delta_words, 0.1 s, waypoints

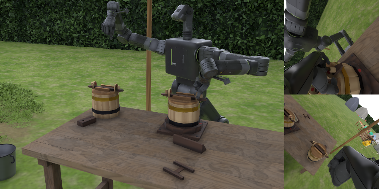R -205 184 1804, 0 100 0, -23 0 -97, 0, tips 22 44 80, 18 48 125, 6 44 75, -10 40 66, -22 39 60. L 298 444 1338, -32 93 17, -39 3 -92, 29, tips 15 -16 107, 16 -77 108, 6 -44 73, -10 -40 66, -21 -39 59. Base. Camera 638, 0 31 95, 100 0 0

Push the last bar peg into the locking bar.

R right 1 tipaway 0t500500500i500500500m500500500r500500501l500500500 L left 5 down 1 away 2 tipaway 0 close 1t500500500i500500500m500500501r500500499l500500499 B500500500
